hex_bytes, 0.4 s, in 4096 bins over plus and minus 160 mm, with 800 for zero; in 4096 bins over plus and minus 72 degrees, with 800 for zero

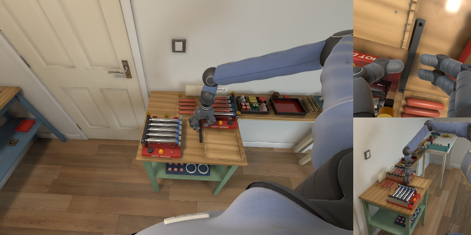R 149 811 583, -1 100 0, -99 -1 -15, 25, tips 0 -26 159, 15 22 160, -15 21 160. Base. Head -19 51. Camera 868, 0 78 63, 100 0 0

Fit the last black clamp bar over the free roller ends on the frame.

7BE80484981E7FB90EE3D8008297E38007DE7F38007E57F3800800800800800
